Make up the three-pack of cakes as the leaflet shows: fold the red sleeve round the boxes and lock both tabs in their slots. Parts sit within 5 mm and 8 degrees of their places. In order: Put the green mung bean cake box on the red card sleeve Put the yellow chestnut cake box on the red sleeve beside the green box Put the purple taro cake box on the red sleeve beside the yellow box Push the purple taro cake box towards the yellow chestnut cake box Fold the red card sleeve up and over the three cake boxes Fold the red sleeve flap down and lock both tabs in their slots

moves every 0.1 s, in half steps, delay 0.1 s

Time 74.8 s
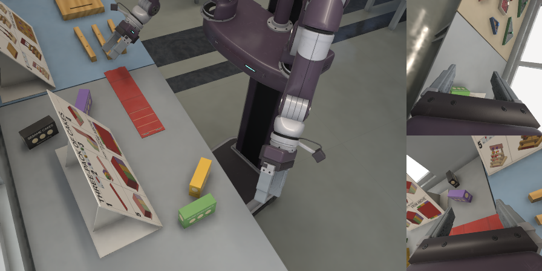C551 R419730528434558453470537588094e476630553 L545707366480579442450441436080e569605435

R433514577494572479500 L427566538540462523500
R444512572490572479500 L430562542541458519500
R457512561486572477500 L434550543538454521500
R464514543482568474500 L443538539534448523497
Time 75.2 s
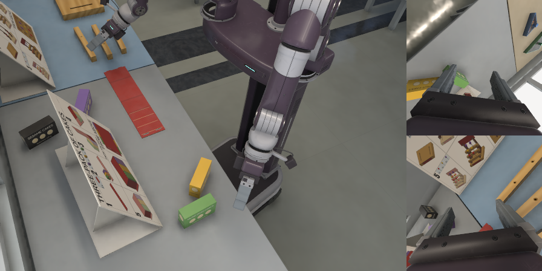C551 R405734543428568485522543588094e473630550 L530722374480590462483459411077e558612428

R468520497477556466500 L447528536532444525507
R470522455475542458500 L453520532530446525500
R482514448481526464500 L466512523523462518500
R493504461490514477500 L479506512513478511500
